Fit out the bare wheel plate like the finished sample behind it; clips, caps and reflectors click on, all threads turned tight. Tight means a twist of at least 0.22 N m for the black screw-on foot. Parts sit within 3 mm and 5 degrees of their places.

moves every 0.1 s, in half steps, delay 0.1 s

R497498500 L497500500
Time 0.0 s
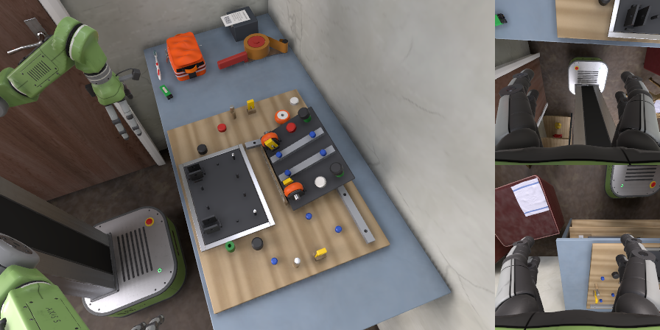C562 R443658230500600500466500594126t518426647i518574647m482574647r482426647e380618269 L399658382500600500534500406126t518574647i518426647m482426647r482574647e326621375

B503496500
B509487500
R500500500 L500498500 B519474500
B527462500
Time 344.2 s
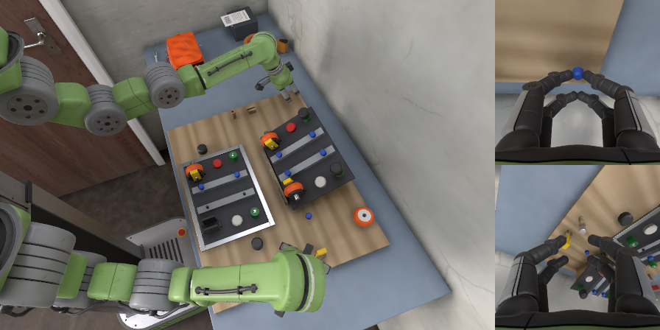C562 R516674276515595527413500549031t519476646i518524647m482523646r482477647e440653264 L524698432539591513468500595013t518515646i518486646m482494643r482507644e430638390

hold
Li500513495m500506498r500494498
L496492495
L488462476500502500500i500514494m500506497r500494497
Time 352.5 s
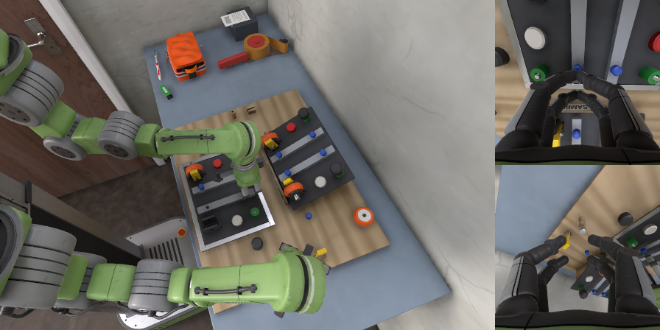C562 R516674276515595527413500549031t519476646i518524647m482523646r482477647e439653264 L485694336500600500469500595000t518503644i518495645m482496646r482504646e409641351

Lt500471479i500542465m500542463r500458463
R499496508500514503500m500501500 L493488519500506497500t500476482i500537470m500537468r500463468
R504492520501542507500e497488513 L485468554499516493500t500495493i500516488m500515487r500485487
R508496532501564510500e494484518 L480458585498524488500t500518500i500487500m500486499r500514499
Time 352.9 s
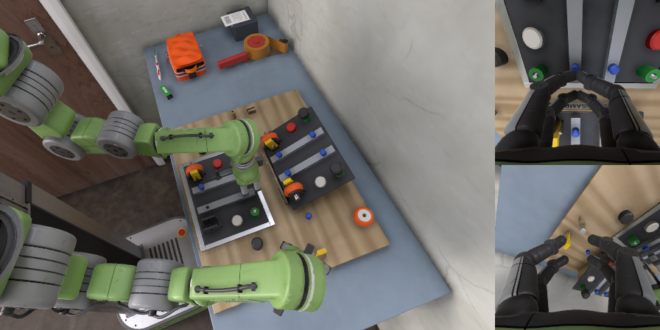C562 R516674277516595526417499555031t519476646i518524647m482524646r482477647e439653264 L484693338501600500471500596000t518504644i518495645m482496645r482505645e409641351

R509504539500574513500r500499500e497490521 L475462601500528487500t500526502i500474503m500474502r500526502
R511514541500578513500 L472474604501528489500
R515520542500580513500 L475476604501526489500t500511502i500485502m500485502r500515502
R516524544502580512500 L477478603499524490500t500502501r500505501
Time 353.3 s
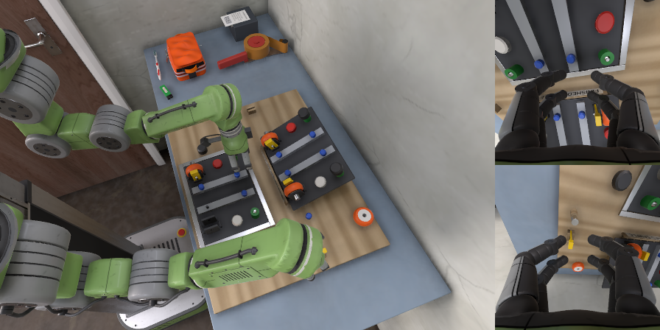C562 R519676284518597517456492590031t519476646i518524647m482524646r482476647e439650268 L480686358510599498490503599040t518529646i518473647m482473646r482527646e400643358

R514526545502578512500 L476476606499524490500t500499500i500499500m500499500r500500501
R514528545502578512500 L475478604501526489500t500498500i500501500m500501500r500499500
R516528547500578513500 L473478606501526489500r500498500
R516528547502578514500 L475478604501524489500i500502500m500502500
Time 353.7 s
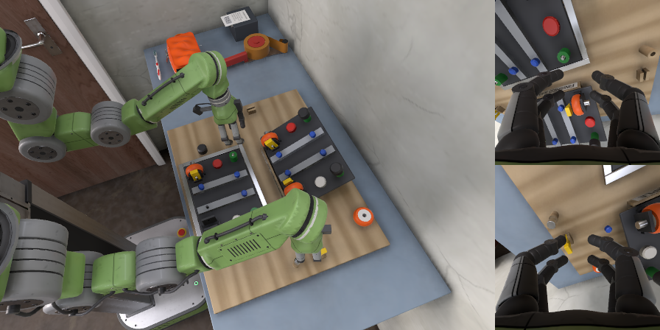C562 R523682294515599507518491598031t519476646i518524647m482524646r482476647e443647275 L475681382518598494511504599041t518528646i518471647m482471646r482528647e394647366

R517530546502578512500 L475478604501524489500t500499500
R516532544502580512500 L475480604501524489500r500499500
R516534544502580512500 L475480604501524489500i500501500m500501500
R515534542502580512500e542486528 L477480603501524489500r500499500
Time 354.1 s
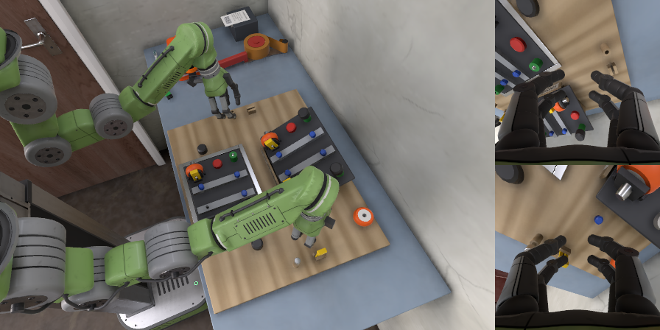C562 R526688302509600501563494578031t519476646i518524647m482524646r482476647e448644279 L471677401524597491526503597039t518527646i518473647m482473646r482527647e394647372

R516536541502578512500e542490528 L477480600502524490500t500499501i500501500m500501500r500499500
R513536534502566509500e536492522 L482484578502518493500r500499500
R509536526502544506500e526496515 L490490537t500499500
R503530516503524503500 L495498507
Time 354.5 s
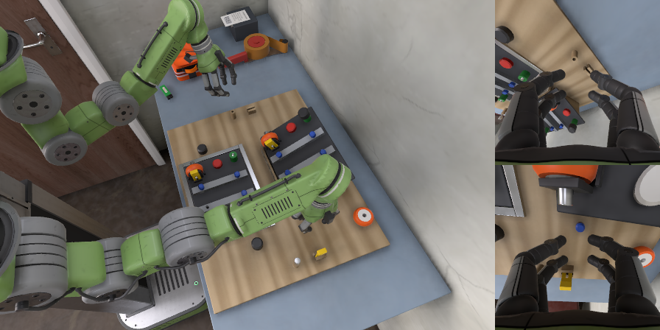C562 R530696310501600499593500538031t519476646i518524647m482524646r482476647e456641285 L468674419528595487540501592037t518526647i518474647m482474646r482527647e395645381

hold
hold
hold
hold
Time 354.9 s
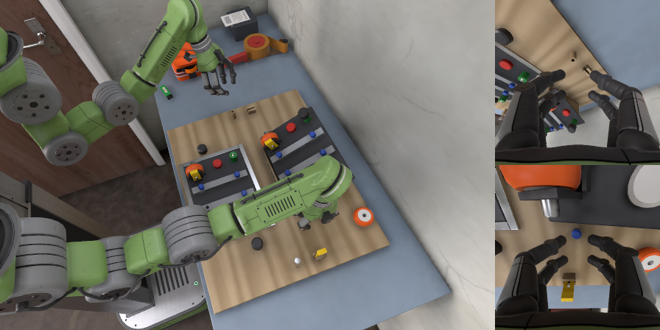C562 R530699312500600500595500531031t519476646i518524647m482524646r482476647e457641286 L467674419528595488540500592036t518526646i518474647m482474646r482526647e396645382

hold
R499500498
hold
hold
hold
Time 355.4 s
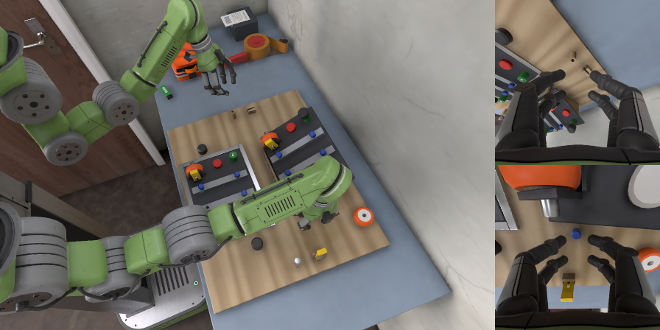C562 R530699312500600500595500532031t519476646i518524647m482524646r482476647e457641286 L468674419528595488540500592036t518526646i518474647m482474646r482526647e396645382

hold
R499498498
L499498496
hold
R497498497
L497500500
R499502498t500502500i500496499m500498500r500504499
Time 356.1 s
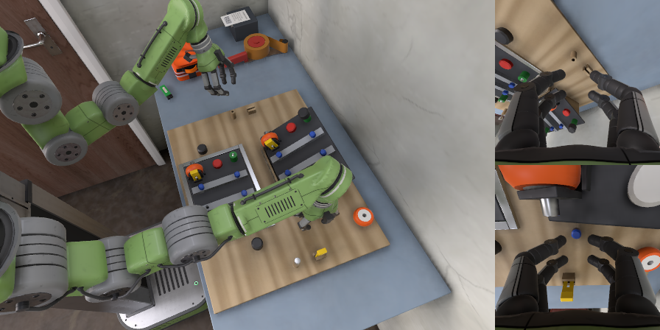C562 R530699312500600500595500532031t519476646i518524647m482524646r482476647e457641286 L468673419528595488540500592036t518526646i518474647m482474646r482526647e396645382

R497516500t500501500
R496530498t500505499i500491498m500492498r500509498 L499498498
R496532498t500503500i500499500m500497500r500502500
R496526498t500504499i500496499m500495499r500504499
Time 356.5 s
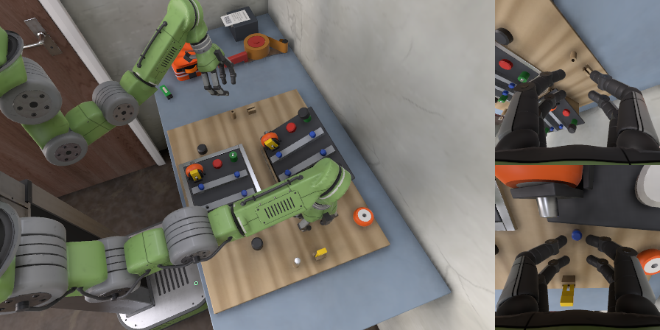C562 R530703312500600500595500532022t519479646i518518646m482520646r482482646e457643286 L468674419528595488540500592036t518526646i518474647m482474646r482526647e396645382

R497514500t500500501i500503501m500501501r500498501
hold
hold
Rt500502500i500498500m500498500r500502500
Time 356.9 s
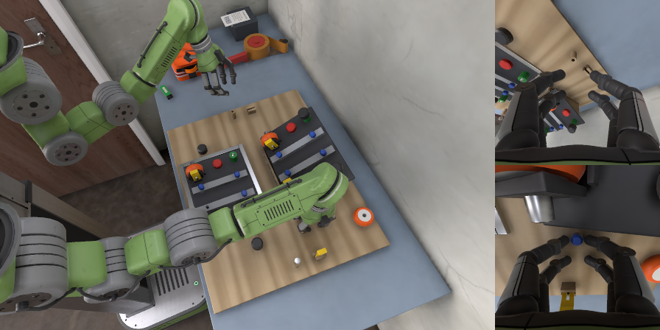C562 R530706312500600500595500532022t519481646i518519646m482519646r482481646e457644286 L468674419528595488540500592036t518526646i518474647m482474646r482526647e396645382

R499500498t500505500i500496500m500496500r500504500
Rm500496500r500504500
Rt500505500i500496500m500496500r500504500
Rt500506500i500496500m500496500r500504500
Rt500501499i500501500m500496500r500504500
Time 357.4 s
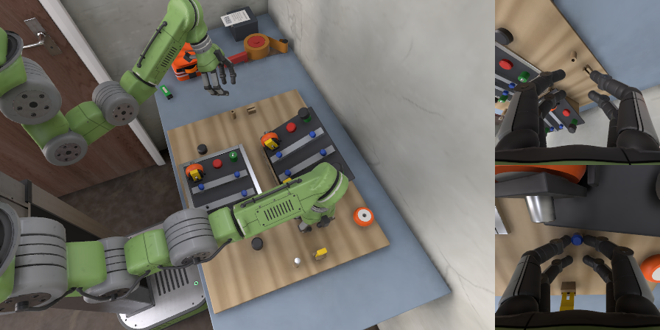C562 R530706312500600500595500532016t519484647i518516647m482516646r482485646e457644286 L468674419528595488540500592036t518526646i518474647m482474646r482526647e396645382

Ri500501500m500496500r500504500
Rt500500499m500496500r500504500
Rm500496500r500505500
Rm500496500
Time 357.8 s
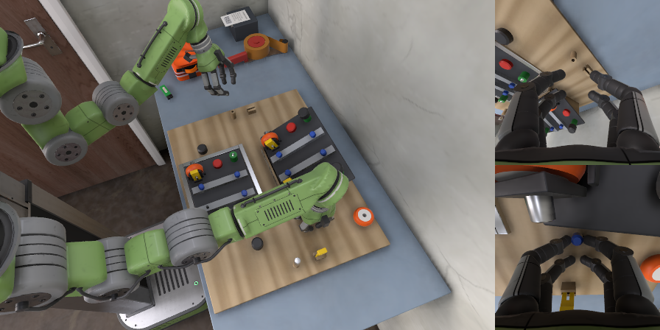C562 R530706312500600500595500532016t519484647i518516646m482511646r482489646e457644286 L468674419528595488540500592036t518526646i518474647m482474646r482526647e396645382

Rm500495500r500505500
Rm500495500r500505500
Rt500504499i500493498m500495498r500505498
Rt500509497i500487495m500490494r500511494
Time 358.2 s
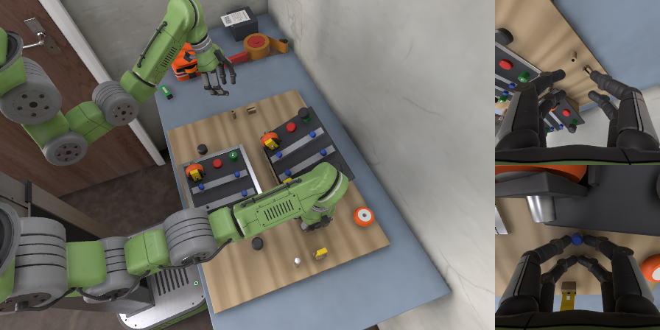C562 R530706312500600500595500532017t519484647i518517647m482506647r482493647e457644286 L468674419528595488540500592036t518526646i518474647m482474646r482526647e396645382

Rt500512495i500483493m500486491r500516491
hold
Rt500512495m500486493
hold
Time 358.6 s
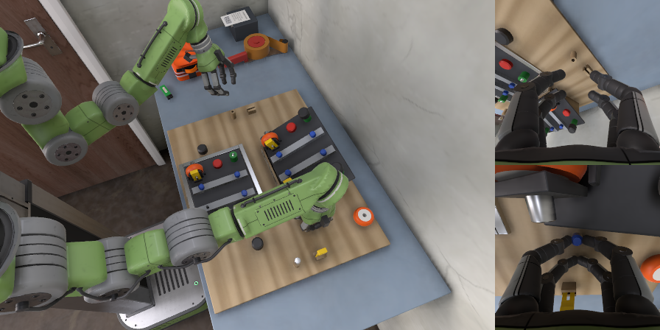C562 R530706312500600500595500532013t519486646i518514646m482505645r482495645e457644286 L468674419528595488540500592036t518526646i518474647m482474646r482526647e396645382

R499498498
R499490498i500484494
R499480498
R497466500
R497460500
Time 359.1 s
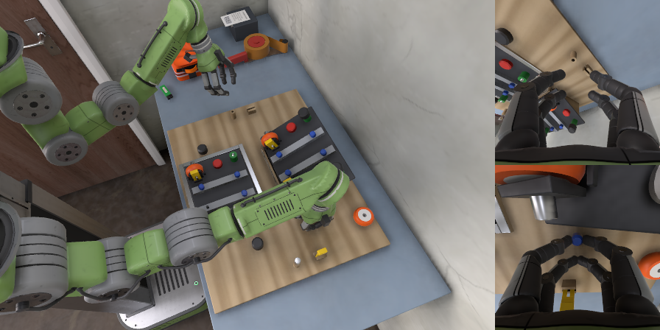C562 R530703312500600500595500532013t519486646i518515646m482505645r482495645e457644286 L468674419528595488540500592036t518526646i518474647m482474646r482526647e396645382

R499470498
hold
hold
hold
R492464506505482488500
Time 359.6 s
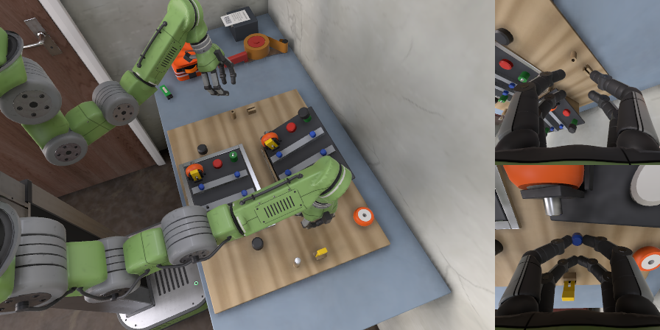C562 R530699312500600500595500532013t519486646i518515646m482505645r482495645e457641286 L468674419528595488540500592036t518526646i518474647m482474646r482526647e396645382

R486432514512462474500
R475422521513442466500
R465436524507432465500
R456448526502426467500
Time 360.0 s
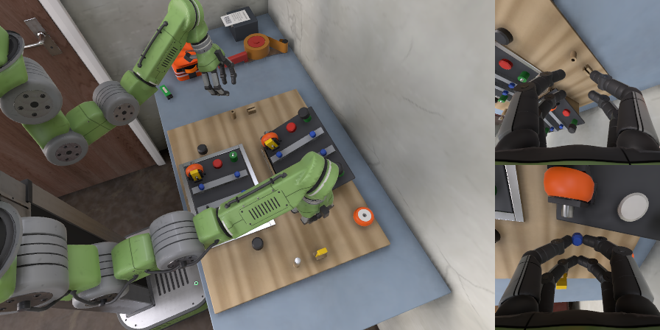C562 R527687315517598509580481557013t519486646i518515646m482505645r482495645e445645282 L468674419528595488540500592036t518526646i518474647m482474646r482526647e395645382

R449458529496424470500
R439468527488424471500
R428474526484422472500
R416482524481420477500
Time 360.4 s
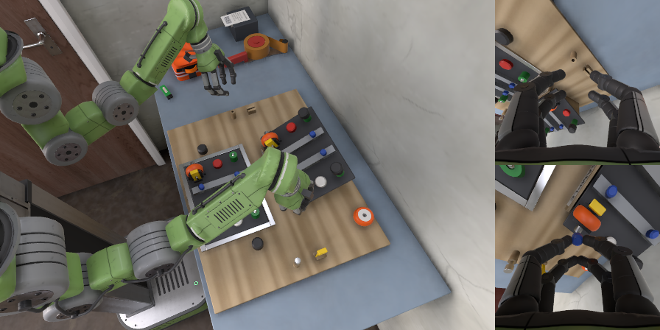C562 R518679320530594517541471587013t519486646i518515646m482505645r482495645e435650281 L468674419528595488540500592036t518526646i518474647m482474646r482526647e396645382

R406490524476420481500
R397500521470420486500
R392508517470422492500
R389518514469424497500
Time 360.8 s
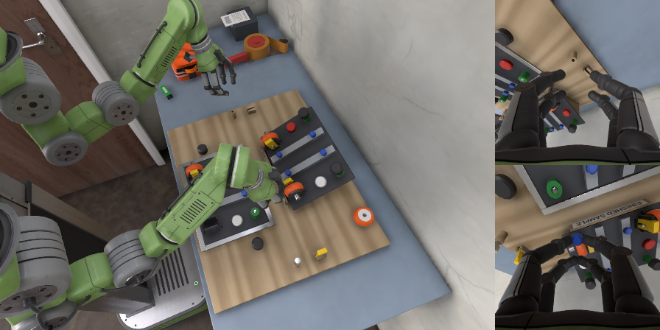C562 R500677325534592520484485598013t519486646i518515646m482505645r482495645e421656278 L467674419528595488540500592036t518526646i518474647m482474646r482526647e396645382

R390524511469428503500
R390530509470430507500
R391536507472434513500
R396546503473436520500
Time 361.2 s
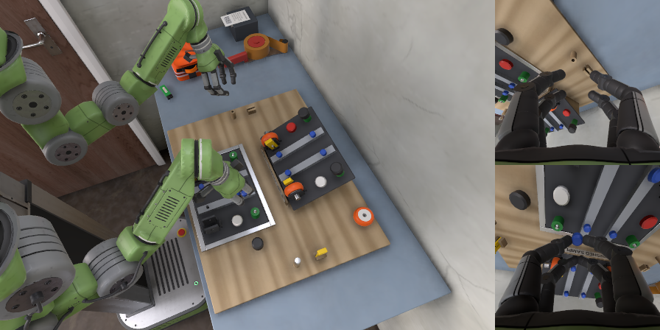C562 R478681328525596515438505578013t519486646i518515646m482505645r482495645e411657274 L468674419528595488540500592036t518526646i518474647m482474646r482526647e396645382

R403552503474442522500
R423554499480460522500
R445550499485480523500
R470540499491494518500
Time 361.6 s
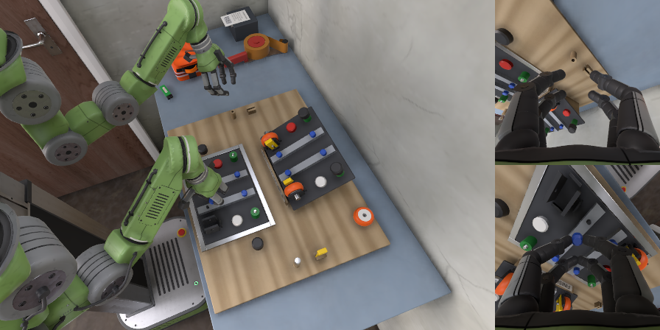C562 R458690329509599505412506547013t519486646i518515646m482505645r482495645e407656271 L468674419528595488540500592036t518526646i518474647m482474646r482526647e396645382

R486528499493498511500
R494516499
hold
hold
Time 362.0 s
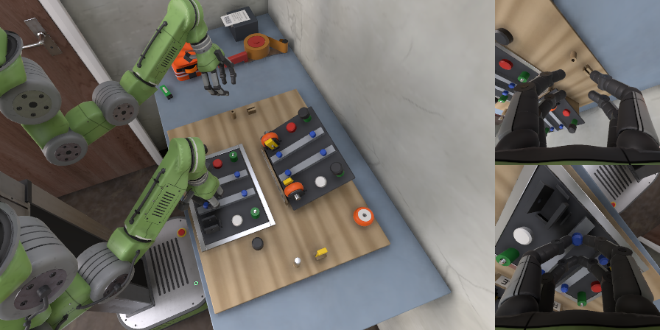C562 R454697329500600499410500544013t519486646i518515646m482505645r482495645e408656272 L468674419528595488540500592036t518526646i518474647m482474646r482526647e396645382

hold
hold
R499504498
R500508500
R500512500503500500500
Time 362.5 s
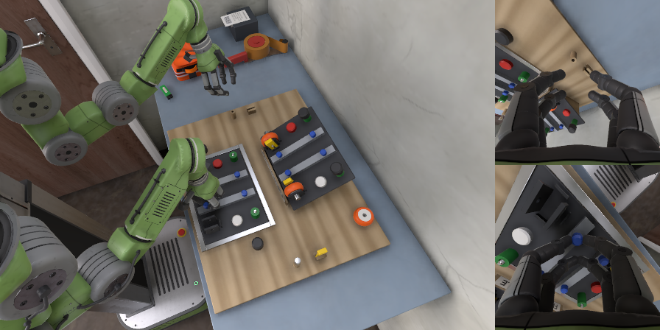C562 R454698329500600499410500544013t519486646i518515646m482505645r482495645e408657272 L468674419528595488540500592036t518526646i518474647m482474646r482526647e396645382

R500514500
R499510498e503520503 Le500498500
hold
hold
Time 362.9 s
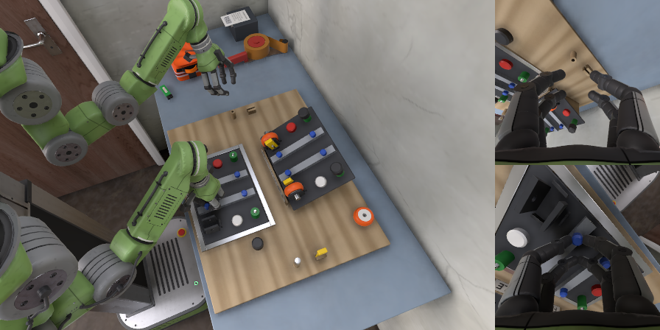C562 R454700329500600501410500544012t519486646i518514646m482505645r482495645e407659272 L468674419528595488540500592036t518526646i518474647m482474646r482526647e396645382

hold
Rt500509497i500488496m500489495r500511495
R499500498t500503499i500496499m500496499r500504499
Rt500499500i500501500m500501500r500499500
Rt500499500m500501500r500499500
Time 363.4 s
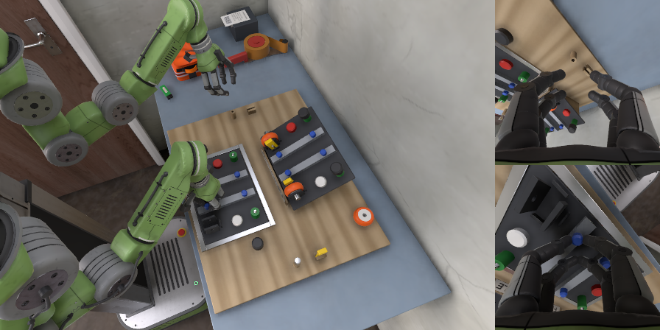C562 R454700329500600501410500544014t519485646i518515647m482506646r482494646e408660272 L468674419528595488540500592036t518526646i518474647m482474646r482526647e396645382

Rt500498500i500502500m500502500r500498500
Rt500498500i500502500m500502500r500498500
Rt500494500i500506500m500507500r500493500
Ri500505500m500511500r500488500
Rt500498500i500502500m500511501
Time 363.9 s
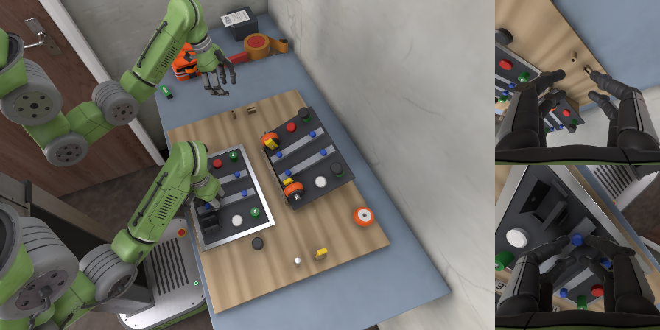C562 R454700329500600501410500544026t519479646i518521647m482513646r482487646e408660272 L468674419528595488540500592036t518526646i518474647m482474646r482526647e396645382

hold
hold
Rr500498500
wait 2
R502468499503500497500e500492500
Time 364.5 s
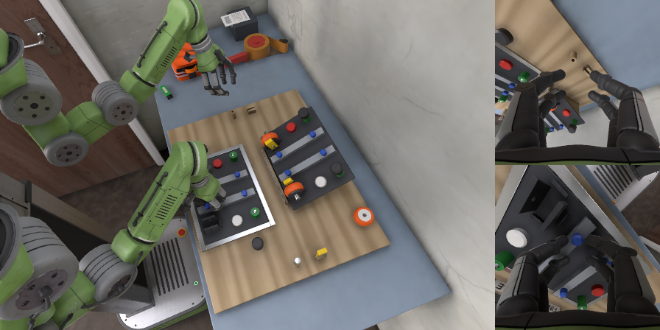C562 R454700329500600501410500544025t519479646i518521647m482520647r482479646e408660272 L468674419528595488540500592036t518526646i518474647m482474646r482526647e396645382

R506438501509504492500t500503500i500497500m500497500r500502500e499486498
R520414502520520483500t500505500i500495500m500495500r500504500
R534410503529538476500t500505500i500495500m500495500
R544412505535550473500t500505500i500495500m500495500r500504500
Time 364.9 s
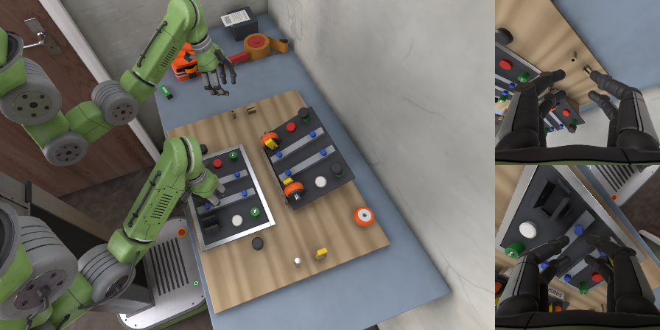C562 R456690330506600507413502549020t519482646i518519647m482518647r482481646e407658271 L468674419528595488540500592036t518526646i518474647m482474646r482526647e396645382

R545422504536558478500t500505500i500495500m500495500r500504500
R541434502535564486500t500505500i500495500m500495500r500504500
R530446498535570495500t500505500i500495500m500495500r500504500
R511466491527574504500t500505500i500495500m500495500r500504500
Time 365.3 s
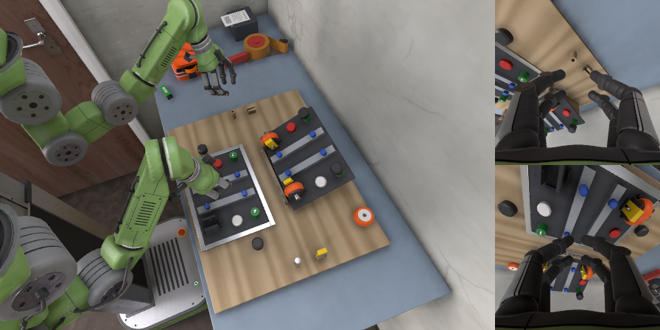C562 R467672331529592525444495583007t519489646i518512647m482512647r482486646e406659269 L468674419528595488540500592036t518526646i518474647m482474646r482526647e396645382

R492488484519576513500t500505500i500495500m500495500r500504500
R471520480507574520500t500504500i500495500m500495500r500504500
R457548476495568525500t500503500i500496500m500496500r500504500
R452572477485554528500r500504501
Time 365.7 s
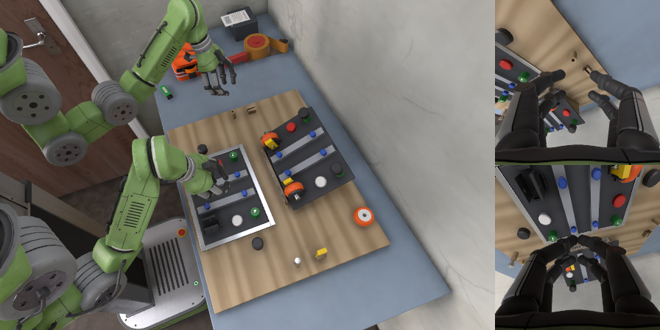C562 R464672328532593518494483598000t519494647i518508647m482506647r482490646e404657267 L467674419528595488540500592036t518526646i518474647m482474646r482526647e396645382

R458584481479540525500r500505500
R471578487481522518500t500503499i500495498m500496499r500502499
R482564491487510513500t500505498i500492497m500494497r500504497
R492544496494502508500r500504498
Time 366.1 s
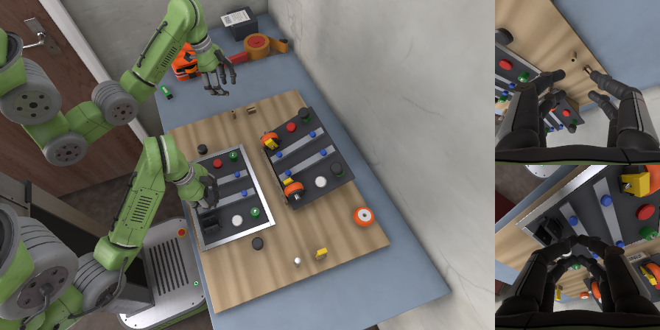C562 R457686325521598501519495598000t519494647i518507648m482506648r482492647e404657267 L468674419528595488540500592036t518526646i518474647m482474646r482526647e396645382

R496528498495500504500m500494497r500505498
R499512498t500505498
hold
hold
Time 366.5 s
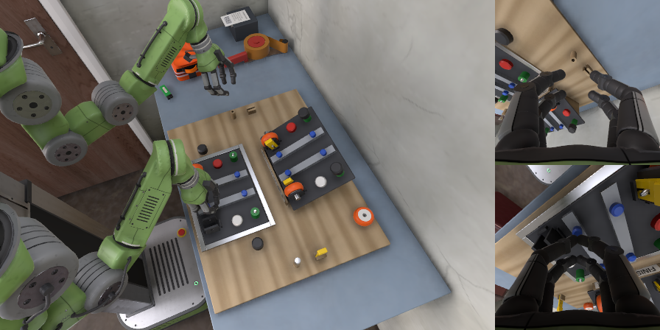C562 R456693324517598496520500598000t519495647i518507648m482504647r482492647e404658267 L468674419528595488540500592036t518526646i518474647m482474646r482526647e396645382

Rt500504498i500493497
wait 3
R499506498i500494497
R500512500t500504498
R499516498
